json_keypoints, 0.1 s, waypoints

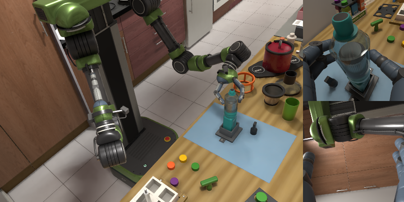R 337 -390 1186, -81 58 -2, -3 -8 -100, 126, tips 0 -75 146, 12 74 147, -12 74 147. L 658 14 967, 52 -75 -40, -86 -45 -25, 51, tips 0 33 144, 12 -38 147, -12 -33 146. Base. Camera 976 -772 1745, -53 53 -66, 79 60 -15
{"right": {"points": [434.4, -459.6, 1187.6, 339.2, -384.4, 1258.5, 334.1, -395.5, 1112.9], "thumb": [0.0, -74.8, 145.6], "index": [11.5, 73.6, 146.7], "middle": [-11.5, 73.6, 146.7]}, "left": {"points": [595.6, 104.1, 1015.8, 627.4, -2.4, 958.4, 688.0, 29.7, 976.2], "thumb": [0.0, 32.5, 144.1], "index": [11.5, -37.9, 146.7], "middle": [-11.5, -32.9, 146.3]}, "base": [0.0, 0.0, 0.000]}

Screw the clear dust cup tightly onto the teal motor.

{"right": {"points": [433.7, -459.9, 1188.6, 338.3, -384.1, 1258.5, 333.9, -396.2, 1113.0]}, "left": {"points": [590.6, 101.5, 1015.6, 633.2, 0.5, 958.9, 681.1, 28.7, 973.9], "thumb": [0.0, 28.6, 143.1], "index": [11.5, -34.0, 146.2], "middle": [-11.5, -29.4, 145.8]}, "base": [0.0, 0.0, -0.001]}
